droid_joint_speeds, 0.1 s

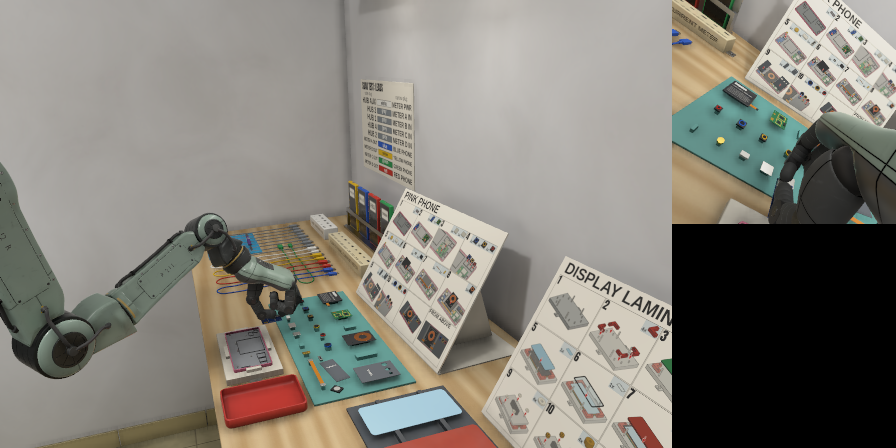R joints -54 6 105 -25 -81 38, 446 386 46, 3 2 -100, 97 22 4, 0, tips 23 45 129, 25 67 131, 8 54 78, -13 51 70. Torso joints 665. Camera 619 -724 603, -3 96 -29, 100 1 -5

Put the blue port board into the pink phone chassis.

[-0.32, -0.27, 0.29, -0.15, -0.15, 0.26, 1.00, 0.000, 0.000, 0.000, 0.000, 0.000, 0.000, 0.000, 0.000, 0.000, 0.000, 0.000, 0.000, 0.000]
